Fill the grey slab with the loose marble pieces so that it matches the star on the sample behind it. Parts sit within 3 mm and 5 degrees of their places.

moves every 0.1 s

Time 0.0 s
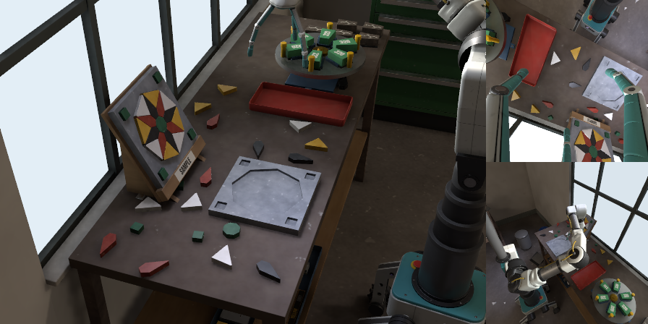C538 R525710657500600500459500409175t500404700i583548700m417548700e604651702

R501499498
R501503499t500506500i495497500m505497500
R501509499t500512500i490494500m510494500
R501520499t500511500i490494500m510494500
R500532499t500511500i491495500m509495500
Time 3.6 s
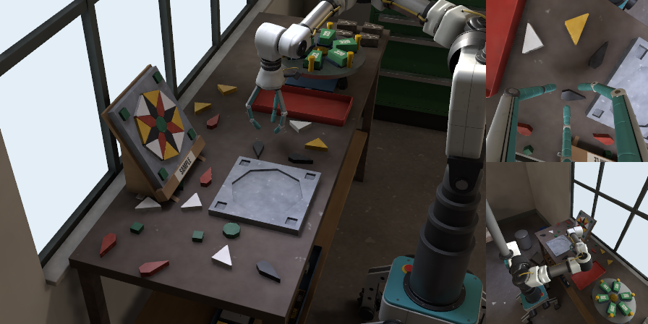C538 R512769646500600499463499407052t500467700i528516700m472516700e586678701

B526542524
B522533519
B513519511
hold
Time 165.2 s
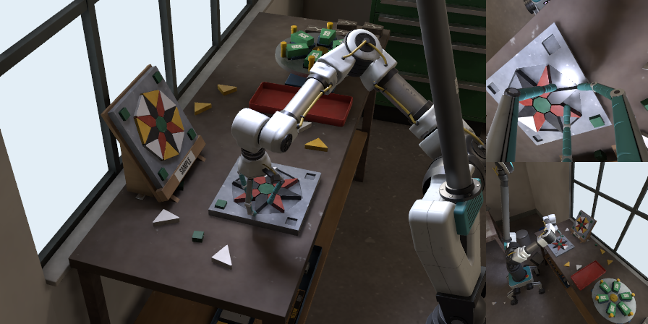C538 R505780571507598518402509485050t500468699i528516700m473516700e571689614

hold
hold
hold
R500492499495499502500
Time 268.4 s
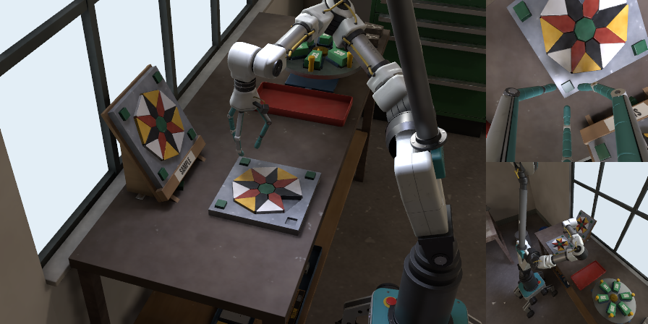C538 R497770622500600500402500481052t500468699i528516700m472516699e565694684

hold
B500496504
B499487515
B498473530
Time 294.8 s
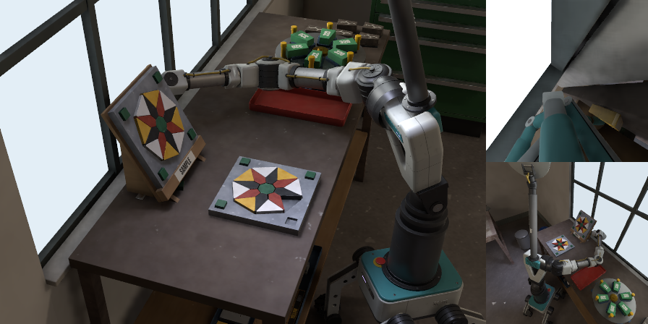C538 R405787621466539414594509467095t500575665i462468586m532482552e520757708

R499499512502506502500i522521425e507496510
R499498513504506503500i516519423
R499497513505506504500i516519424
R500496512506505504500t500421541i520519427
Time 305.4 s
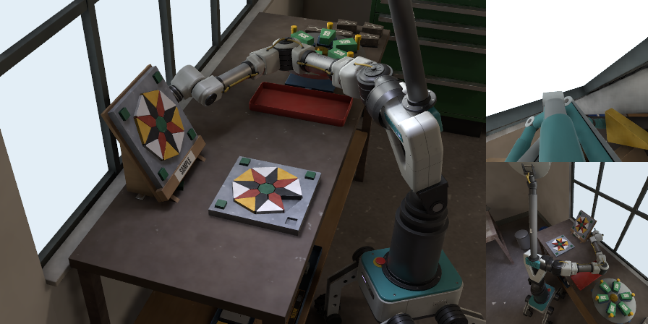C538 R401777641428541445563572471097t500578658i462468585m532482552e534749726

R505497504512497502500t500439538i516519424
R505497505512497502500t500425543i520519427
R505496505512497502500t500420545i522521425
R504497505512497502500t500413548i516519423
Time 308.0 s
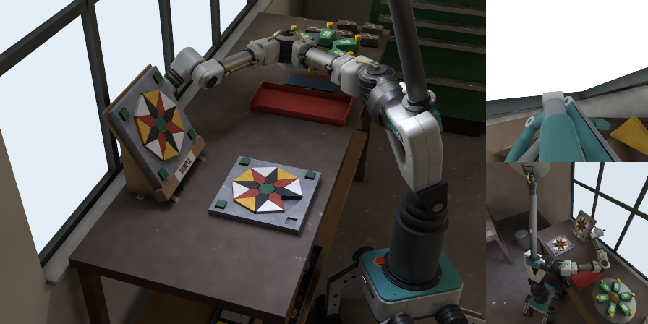C538 R403770646429552453561580497097t500579656i462468585m532482552e534742727

Rt500437541i522521425
R502499498497501498500t500436542i516519423
R502500496494502496500t500436541i516519424
R502503495491503493500t500434541i520519427
R501505494491503492500t500441538i522521425
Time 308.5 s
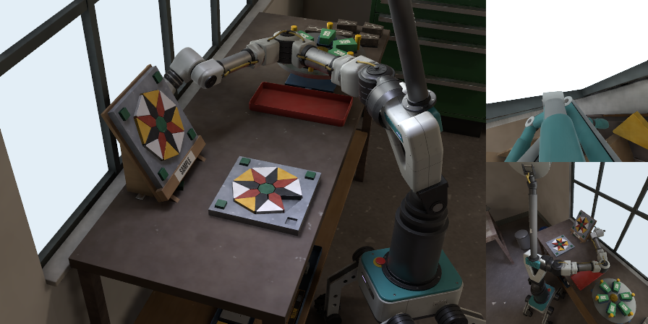C538 R403771645431553451564576491097t500578658i462468585m532482552e534742727

R501508495494503493500t500435540i516519423
R501511496497502495500t500442536i516519424
R501513496500502497500t500437538i520519427e497501497
R501514497501501498500t500437540i522521425
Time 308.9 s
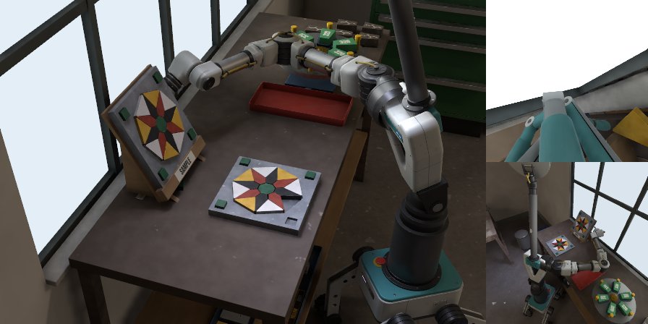C538 R403775644432555451568572487098t500579655i462468585m532482552e533743726

R501512498502501499500i516519423
R502511499503501499500t500436542i516519424
R503508501504501498500t500436541i520519427
R505505503504500498500t500431542i522521425
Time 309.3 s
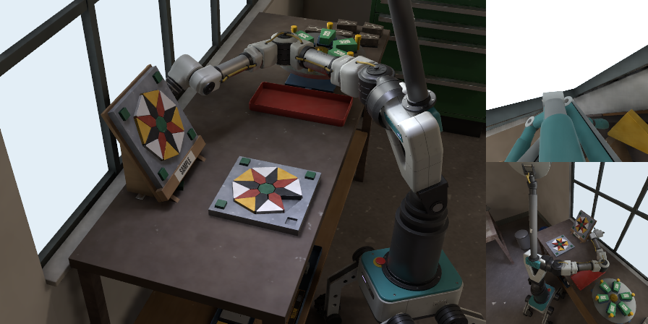C538 R404779644433557453569571488097t500578658i462468585m532482552e532743725

R507502505505500497500t500440538i516519423
R508501507506500497500t500435540i516519424
R508500507506500497500t500442537i520519427
R509500508506500497500t500428542i522521425
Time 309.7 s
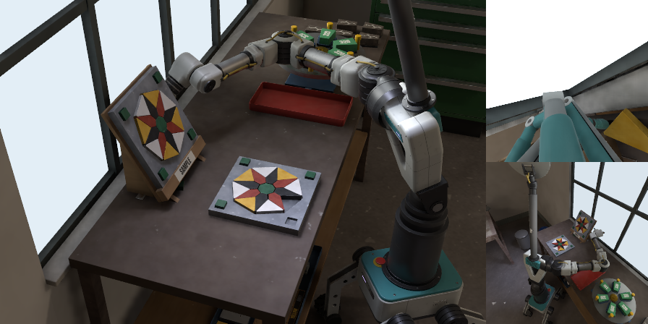C538 R406780647435562457571570492097t500578657i462468585m532482552e532742725

R509500509506501497500t500423545i516519423
R509500509506501498500t500418547i516519424
R509500510505502498500t500424544i520519427
R509499510505502498500t500434538i522521425
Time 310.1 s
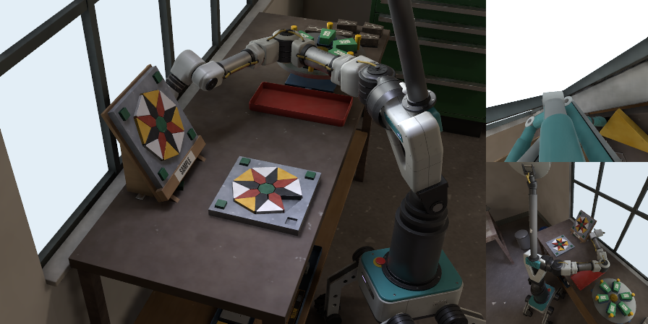C538 R408781650436566461573568495095t500576663i462468585m532482552e533741726

R509499510505502497500t500433537i516519423
R509499509505502497500t500426540i516519424
R509500509505503497500t500419544i520519427
R509500510504503498500t500426542i522521425
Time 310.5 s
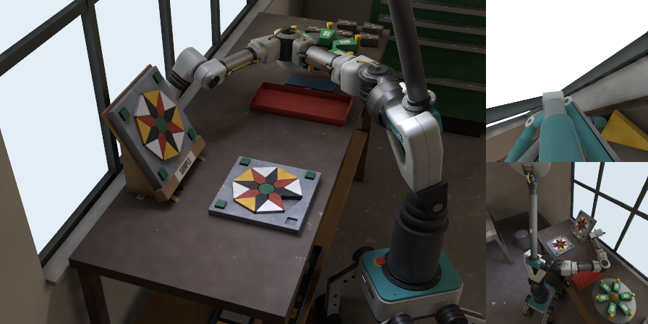C538 R411781654437570467575566497095t500576663i462468585m532482552e534740727

R509499510504503498500t500425541i516519423
R509500510505502498500t500426539i516519424
R509499510505502498500t500423542i520519427
R509500510505502497500t500424542i519520427
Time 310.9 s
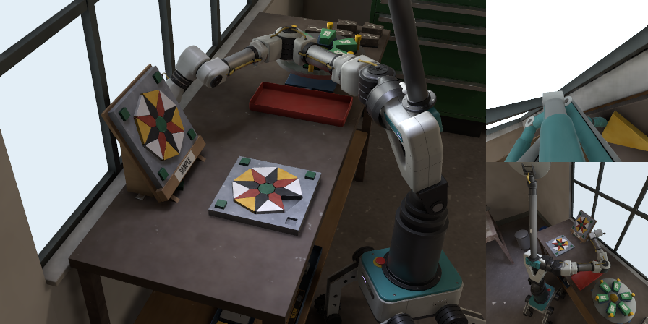C538 R413782658437573472576565498095t500576663i462468585m532482552e535740728

R509500510505502497500t500423543i522521425
R509500510505501497500t500428539i519521426
R509500509505501497500t500425540i518519427
R509500509505500498500i521520425
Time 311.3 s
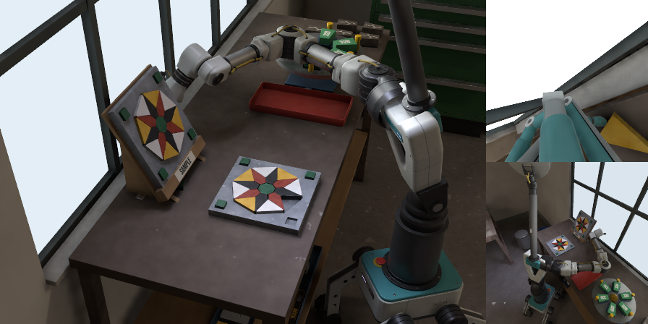C538 R416783661439576476578562500095t500575663i462468585m532482552e536739729

R509500507506500498500t500429539i519521426
R508500506506499498500t500426539i522520425
R505496504504500498500t500423541i521521424
R502492502501501499500t500429539i520520425
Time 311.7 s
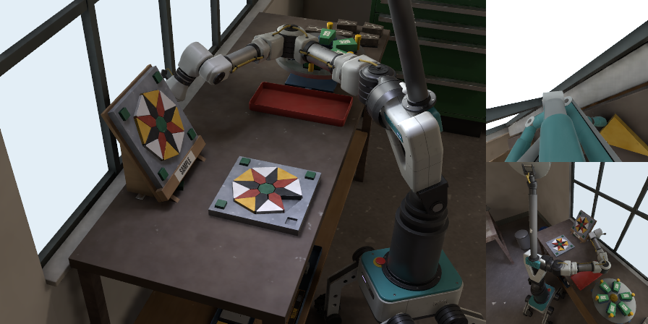C538 R418783664441578480579561504095t500576663i462468585m532482552e537738729

R501487501499502500500t500435537i519519426
R500485500499502500500t500441534i521520425
R500484497498502500500t500437537i520520425
R499485495497502500500t500431540i519519426
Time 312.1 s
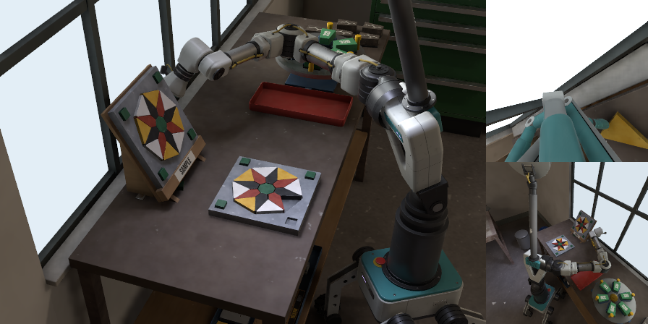C538 R417779664441578480580561501097t500578658i462468585m532482552e536738729

R498487493496502500500t500438538i521520425
R498490493495503500500t500437539i520520425
R499493494t500437541i519519426
Rt500436542i521520425
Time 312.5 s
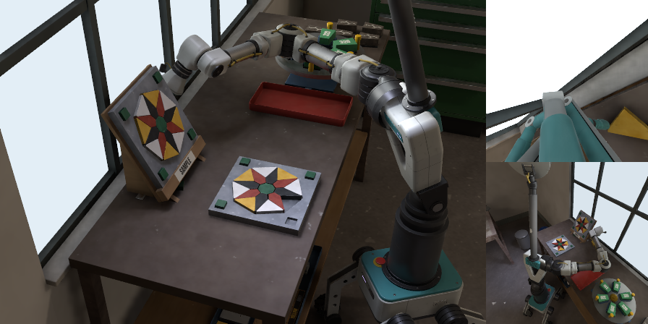C538 R416776662440577478580560496097t500578658i462468585m532482552e535737728

Rt500436541i520520425
R501498499t500431542i519519426
Rt500440538i521520425
Rt500435540i520520425
Rt500442536i519519426
R505499499499502499500t500437538i521520425
R509500499498505496500t500437540i520520425
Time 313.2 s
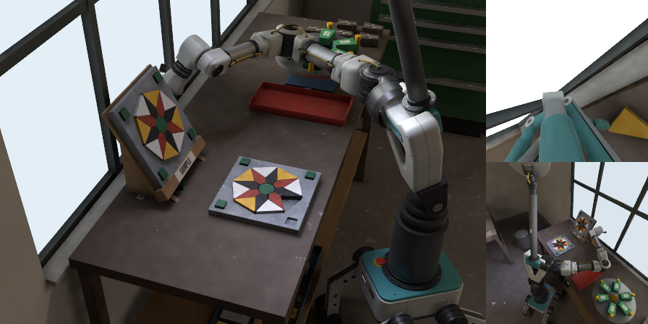C538 R416776661440577478580560496097t500579657i462468585m532482552e535737728

R517501498497510492500i519519426e499495499
R525502497496515488500i521520425
R533504496496519485500t500434541i520520425
R538505496496522483500t500441537i519519426
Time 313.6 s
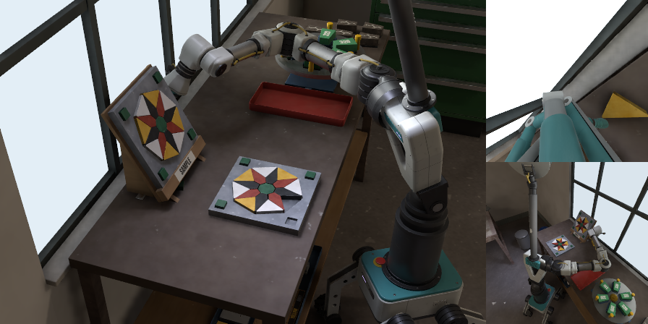C538 R423777661446582483584551482096t500577659i462468585m532482552e535735728

R541506496496524482500t500435539i521520425
R543505495497525481500t500442536i520520425
R544505493498526482500t500437539i519519426
R544504492499525482500t500439539i521520425
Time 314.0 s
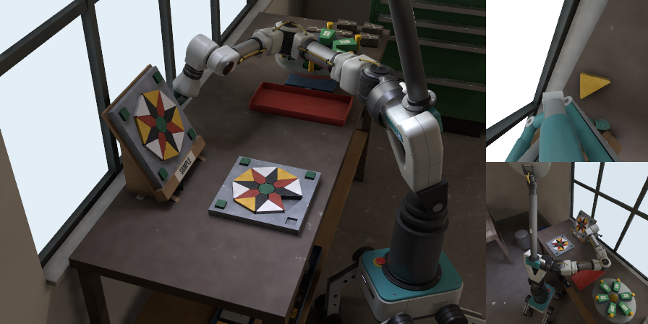C538 R437780661460591492584533458097t500579656i462468585m532482552e534734726

R542504492499525484500t500436541i520520425
R538503492498524486500i519519426e493493493
R534503490498524488500t500434542i521520425
R531503488497525490500t500430543i520520425
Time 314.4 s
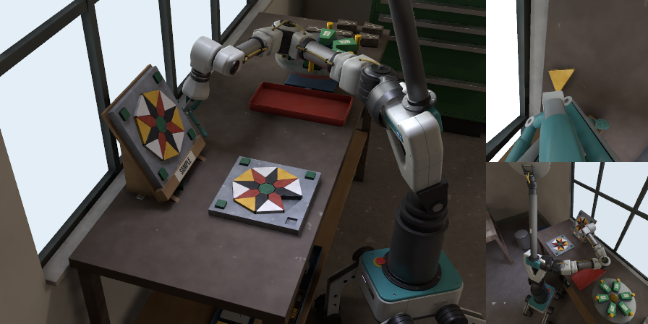C538 R450782659473596499574520436097t500578658i462468585m532482552e532732725

R528504486496527491500t500440538i519519426
R525504485496529493500t500435539i521520425
R523504484496530495500t500442536i520520425
R521504482495531496500t500437539i519519426
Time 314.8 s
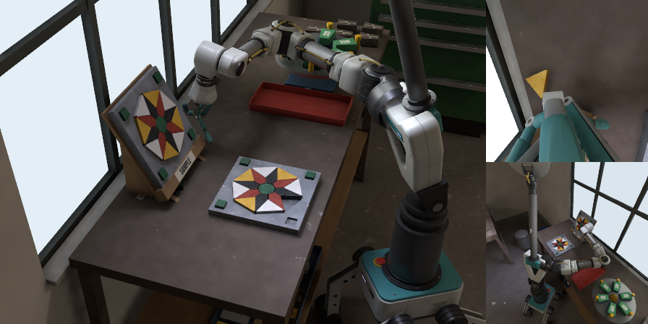C538 R458784655481598501556512418097t500578657i462468585m532482552e530732723

R519505482495531497500t500439540i521520425
R517505481495531498500t500436542i520520425
R516506480495531499500i519519426e494500494
R515506479495532499500t500434541i521520425e494499494
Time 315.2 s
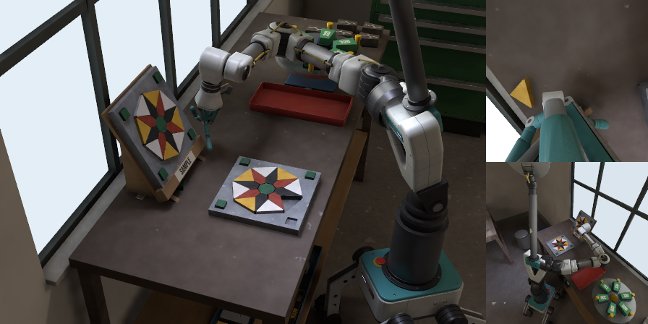C538 R464786650484599502526506404097t500578658i462468585m532482552e528732721

R514506478495532500500t500430542i520520425
R513507477495532500500t500438538i519519426
R513507476495531500500t500433540i521520425
R512507475495531500500t500439538i520520425
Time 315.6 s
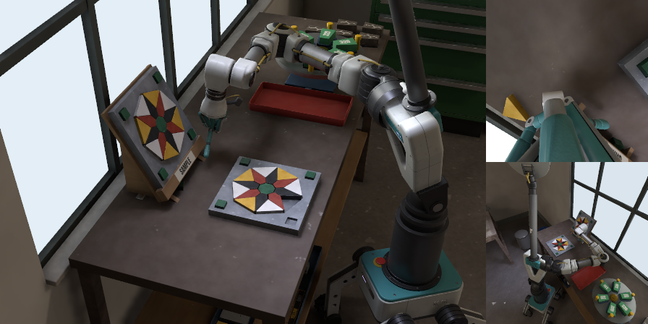C538 R468789642486599502487500401097t500578657i462468585m532482552e526732719

R511507474494531501500t500437539i519519426
R511507474494531501500t500437540i521520425
R510507474494531502500t500436542i520520425
R509507473495531501500i519519426e490502489
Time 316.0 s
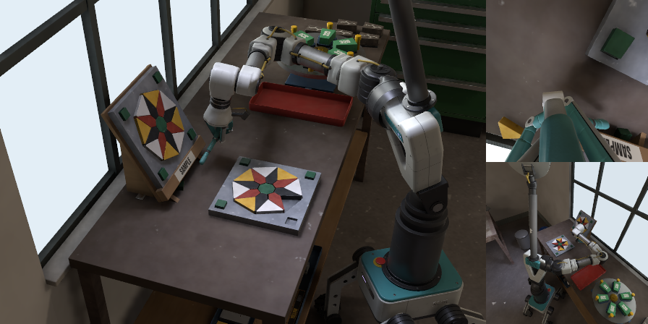C538 R471791635485599501459495409097t500578657i462468585m532482552e523734715

R507507473495531502500t500434541i521520425
R506506473495531502500t500441537i520520425
R505506474494531502500t500435539i519519426
R504505475494531503500t500438538i521520425
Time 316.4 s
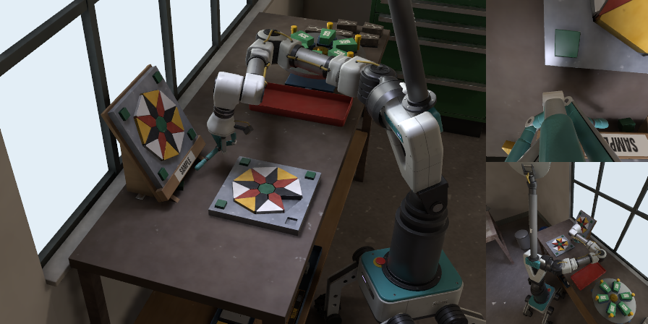C538 R473794626483599501428489431096t500578659i462468585m532482552e519734710

R502504478495528503500t500432540i520520425
R501503481496524503500t500439537i519519426
R501502487497516502500t500440538i521520425
R501501492498509501500t500436541i520520425
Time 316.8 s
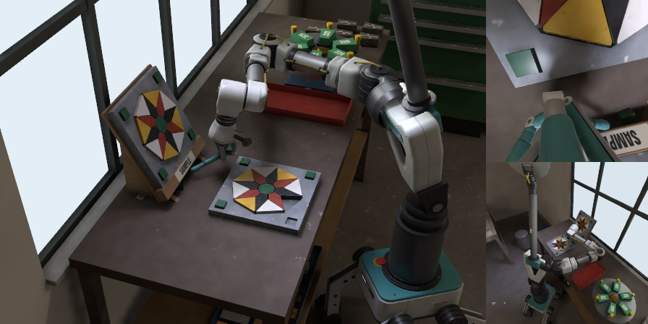C538 R473795620481598501413484454097t500579657i462468585m532482552e516735706

Rt500431543i519519426
Rt500441538i521520425
Rt500435539i520520425
Rt500442536i519519426
Rt500437538i521520425
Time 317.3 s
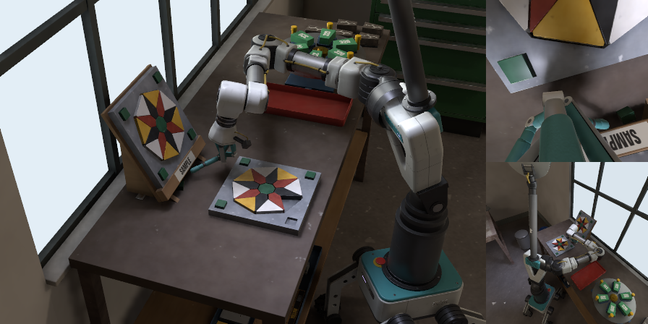C538 R473796619481598501411483457097t500579657i462468585m532482552e515736705

Rt500437540i520520425
Rt500436542i519519426
R501499500i521520425
Rt500436541i520520425
Rt500434541i519519426
Rt500431542i521520425
Rt500438539i520520425
Rt500433541i519519426
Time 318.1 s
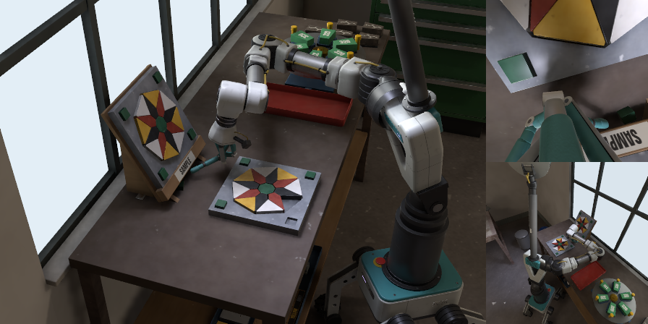C538 R473796619481598501411483457097t500578658i462468585m532482552e515736705

Rt500439537i521520425
R500500499t500440538i520520425
R498502498500500499500t500434541i519519426
R496505497500499498500t500430543i521520425
R493507496499499497500t500440538i520520425
R490508495499499497500t500435540i519519426
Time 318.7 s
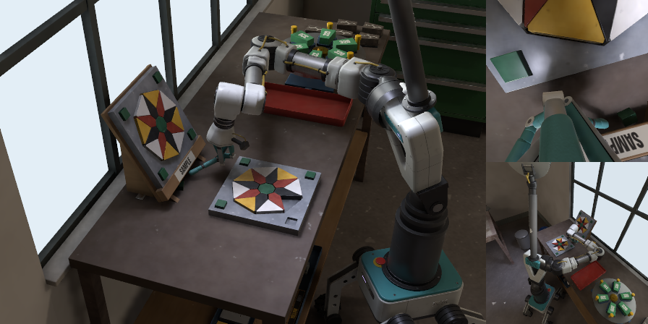C538 R472797619483598500411484456096t500578658i462468585m532482552e515736705

R487507494498499497500t500442537i521520425e497502495
R486506493498498498500t500438538i520520425
R486504493498498499500t500440538i519519426
R487502493t500436541i521520425
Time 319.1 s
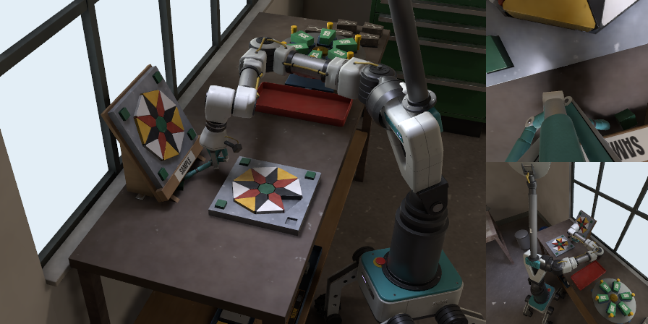C538 R469800617485599498411486456097t500579656i462468585m532482552e514737703

R487501494499499500500i520520425
R488500494499499500500t500434541i519519426
R489499494t500431542i521520425
R491499494t500438539i520520425
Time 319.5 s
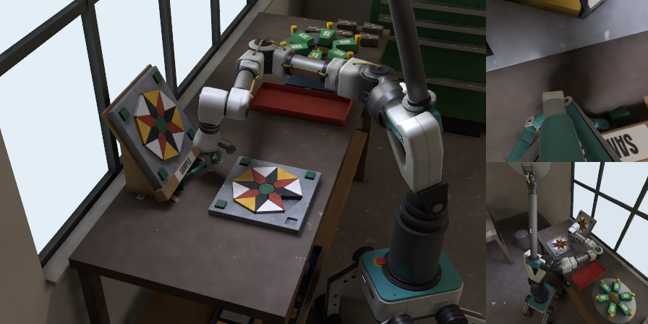C538 R464800615486599497412486455096t500578658i462468585m532482552e512737700

R495498494500498500500t500433541i519519426
R498499494500498500500t500439538i521520425
R500498493500497500500t500435539i520520425
R501499493500497500500t500434541i519519426
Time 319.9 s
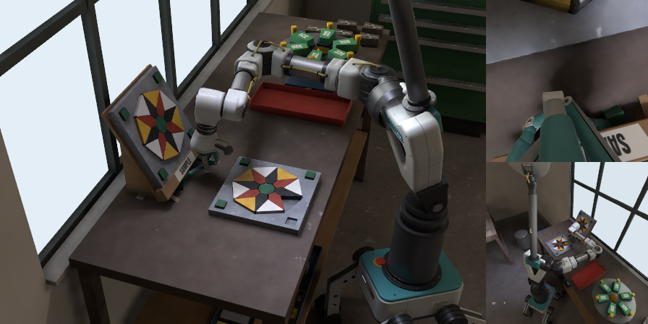C538 R462800613486599496413486453097t500579657i462468585m532482552e511737699

R502499493500497500500t500433542i521520425
R502499493500497500500t500430543i520520425
R503499493500497500500t500434540i519519426
R502499494500497500500t500418545i521520425
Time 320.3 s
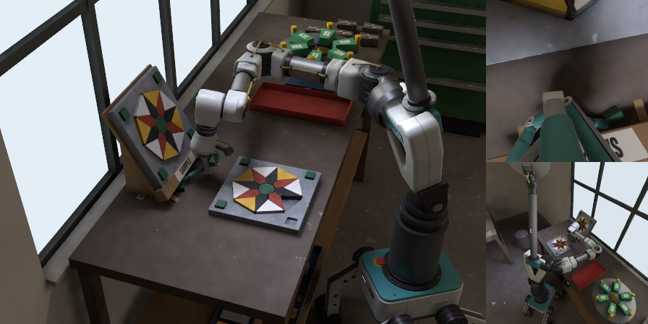C538 R462800611486599496414486450096t500578659i462468585m532482552e511738697

Rt500422544i520520425
Rt500422545i519519426
Rt500414547i521520425
Rt500420545i520520425
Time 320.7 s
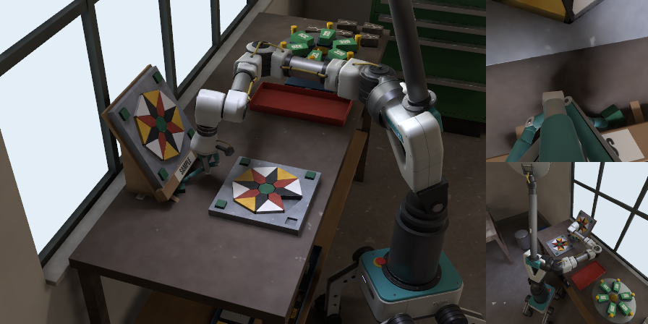C538 R462800610486599495415485449096t500577661i462468585m532482552e511738697

Rt500423543i519519426
Rt500423542i521520425
R501502500501499499500t500421543i520520425
R499502502500498500500t500423542i519519426
R497502503499496500500t500421543i521520425
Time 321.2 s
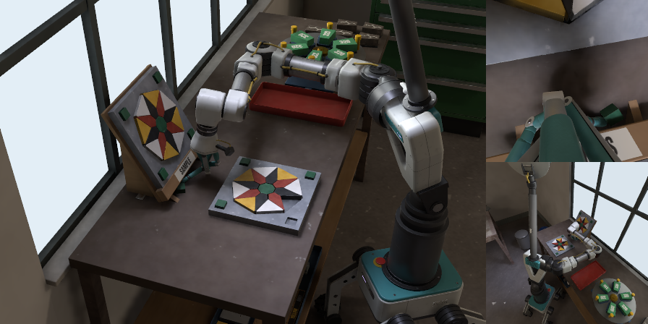C538 R462800610485599494416484449095t500576662i462468585m532482552e511738697

R494502503499495500500t500423542i520520425
R493502502499495500500t500421543i519519426
R494502498500496499500t500423541i521520425
R498501494t500421542i520520425
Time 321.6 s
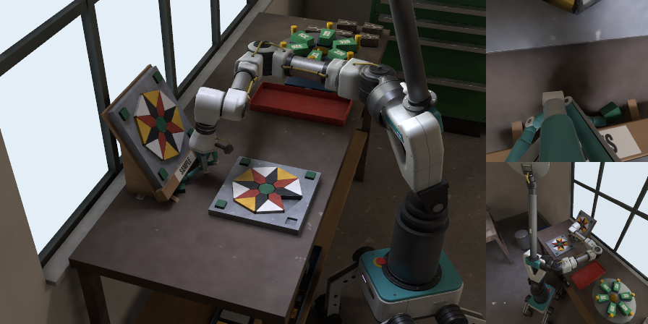C538 R460800611484598491419482444095t500575663i462468585m532482552e512738699

R502501491501498498500t500423541i519519426
R506501490t500421542i521520425
R509501489t500423541i520520425
R511501490501498498500t500421542i519519426
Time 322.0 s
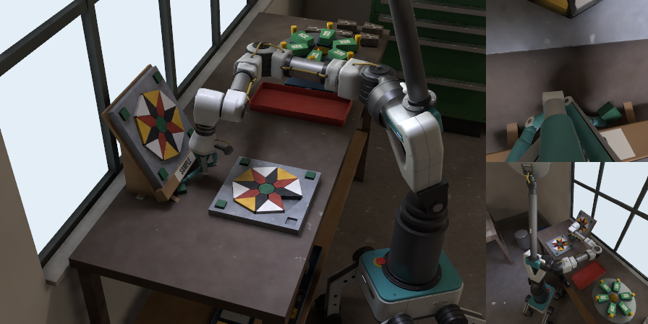C538 R461800608485598491419482443095t500576663i462468585m532482552e511739697

R512500490t500423541i521520425
R512500490502498498500t500421542i520520425
R512500490t500423541i519519426
R511500490t500421542i521520425e496497493
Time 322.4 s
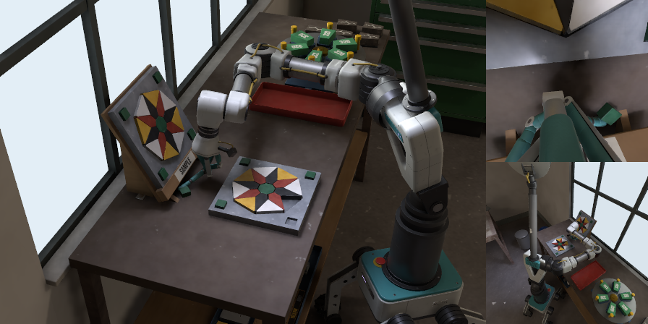C538 R464800606486599491420484442095t500576663i462468585m532482552e510738696

R511500489t500423542i520520425
R511500489501499498500t500421543i519519426
R511501489t500423542i521520425
R511501489t500421542i520520425
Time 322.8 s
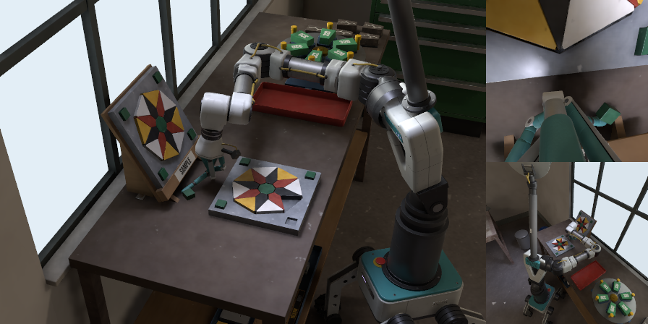C538 R467799603487599491420484442095t500575663i462468585m532482552e509737694

R511501489t500423541i519519426
R509499491t500421542i521520425
R507495496502498499500t500423541i520520425
R504489500502497499500t500421542i519519426
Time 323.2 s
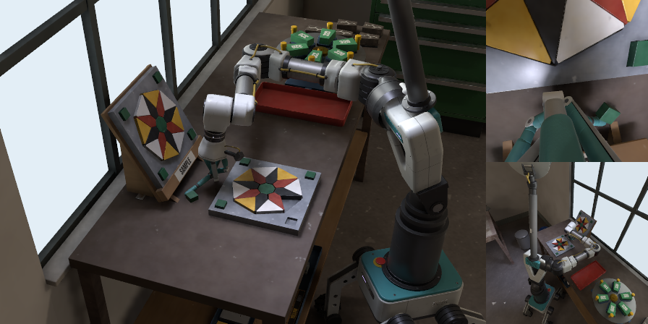C538 R469799600487599492420485442095t500575664i462468585m532482552e508737693

R503481501502496499500t500423541i521520425
R501475500502492499500t500427539i520520425
R502475496502487498500t500440532i519519426
R502477493503481498500t500443531i521520425
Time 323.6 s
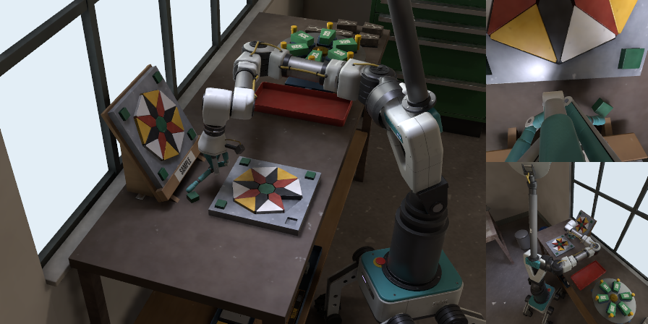C538 R470794601489599493423487437094t500574665i462468585m532482552e508734691

R502479490503478497500t500443533i520520425
R502480487503477498500t500432540i519519426e494488483
R502481486504477498500t500439537i521520425
R502481486504477498500t500440538i520520425
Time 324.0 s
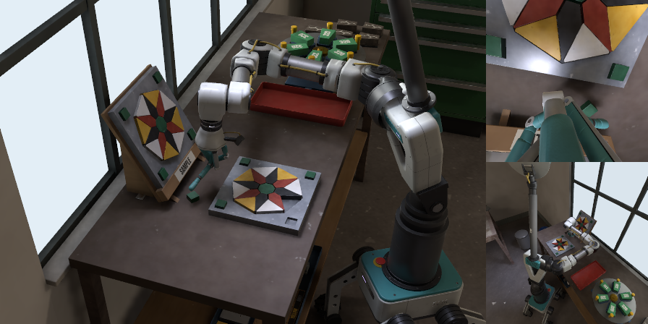C538 R470787597493600494442491419097t500578657i462468585m532482552e506731687

R502481485504477498500t500434541i519519426
R502481486504477497500t500430544i521520425
R502481485503476497500i520520425
R502480485503476498500t500439538i519519426
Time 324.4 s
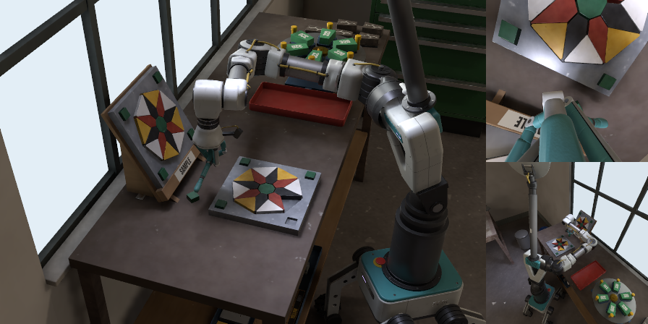C538 R471782593497600497464496407096t500577660i462468585m532482552e504727680

R502481485503477498500t500433539i521520425e496488478
R502483486503478498500t500435539i520520425e498481480
R502485488503481498500t500442536i519519426e500478483
R502488492502486499500t500438538i521520425
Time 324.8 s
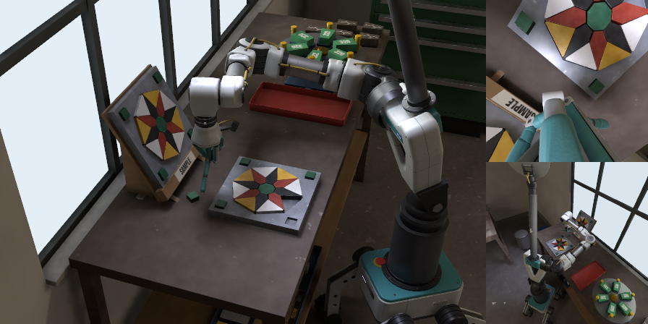C538 R471776589500600500488500401097t500578657i462468585m532482552e504722673

R502492495t500437540i520520425
R501496497501496500500t500436542i519519426
Ri521520425
R501498499t500434541i520520425
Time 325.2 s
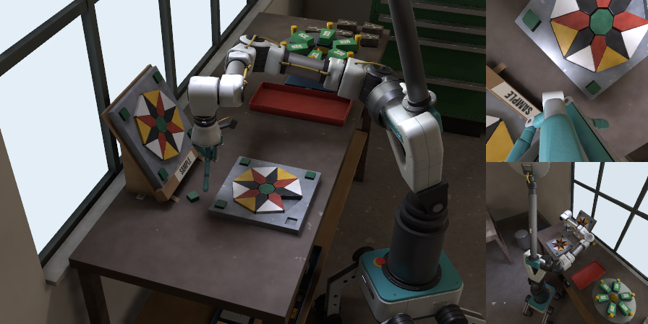C538 R471775588501600501495501400096t500578658i462468585m532482552e504719671

R501498500500500500500t500431542i519519426
Rt500439538i521520425
Rt500432539i508514432m487514459
Rt500410546i487498458m512497482
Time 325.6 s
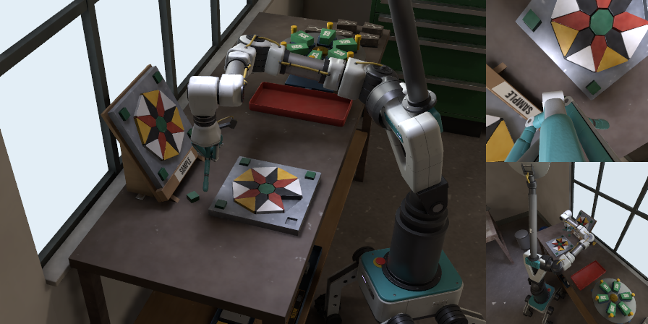C538 R471774588501600501495501400099t500578657i460467587m532481552e504719671

Rt500370551i475487529m531483548
Rt500335544i519511598m495502622
Rt500336536i608563611m405556645
Rt500337521i635586568m362590602
